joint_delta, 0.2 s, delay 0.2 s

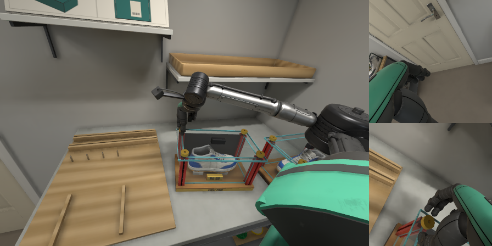R joints 85 85 -72 120 57 -83 71, 479 -395 175, 1 0 -100, 81 -59 0, 36, tips 15 21 124, 24 72 126, 6 72 125, -10 39 62, -22 39 56. L joints 93 74 -33 96 80 -108 15, 443 427 422, 0 1 -100, -100 0 0, 96, tips 15 12 123, 21 -106 124, 4 -106 125, -13 -107 122, -28 -104 102. Torso joints 240. Base. Head -42 26. Camera 127 -61 494, 61 -60 -52, -66 -75 9

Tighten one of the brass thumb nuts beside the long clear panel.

R505500506499506493494499t500500500i500500500m500500500r500501503l500500503
